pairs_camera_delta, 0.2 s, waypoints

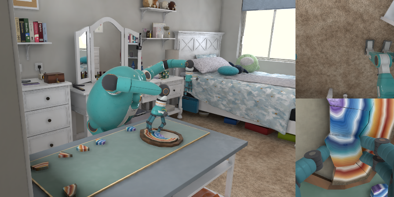R 41 181 1441, -20 97 14, -84 -10 -53, 37, tips 0 -28 146, 12 27 147, -12 27 147. L 341 -57 2125, -2 97 25, -41 22 -89, 126, tips 0 75 145, 12 -74 147, -12 -74 147. Base. Camera 575, 2 -97 -25

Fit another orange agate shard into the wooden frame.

R: position x=+0 y=+0 z=+0 rotation rx=+0.1 ry=+0.0 rz=+0.0 grip=+3 thumb thumb_x=+0 thumb_y=-2 thumb_z=+0 index index_x=+0 index_y=+2 index_z=+0 middle middle_x=+0 middle_y=+2 middle_z=+0 | base forward=+0 left=+0 turn_left=+0.0
